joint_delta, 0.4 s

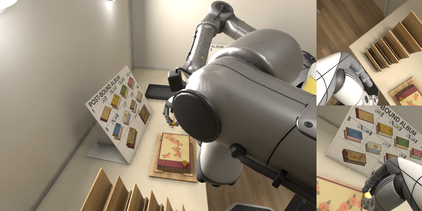R joints 110 51 -105 118 -114 70 -70, 551 -115 931, -1 0 -100, 97 -24 -1, 10, tips 16 37 134, 25 61 135, 6 65 134, -11 46 60. L joints 103 92 -87 110 -58 85 -50, 477 252 1124, 2 -76 -65, 2 -65 76, 10, tips 15 -31 134, 17 -69 135, 7 -47 80, -11 -43 71. Torso joints 649. Base. Camera 535 551 1411, 11 -85 -52, -99 -15 4

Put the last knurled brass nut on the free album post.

R488356539397524533530490t496514495i499494497m500492496r500499501 L500500500500500500500501t500500500i500499500m500500500r500500500 B500500500
